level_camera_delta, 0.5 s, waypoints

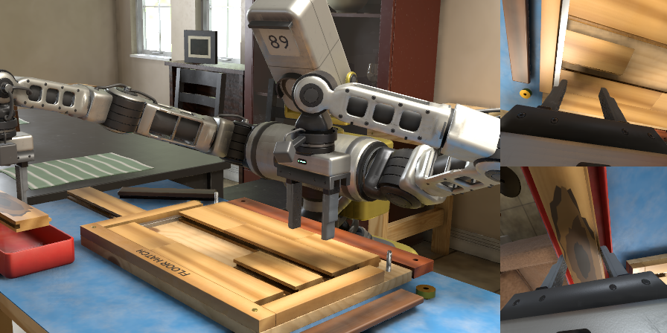R -441 345 1141, 0 100 0, 74 0 67, 62. L 98 331 983, 0 100 0, -67 0 75, 60. Base. Camera 1287, 0 23 97, 100 -1 0

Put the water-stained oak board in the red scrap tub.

R498523497500501500490 L500500500
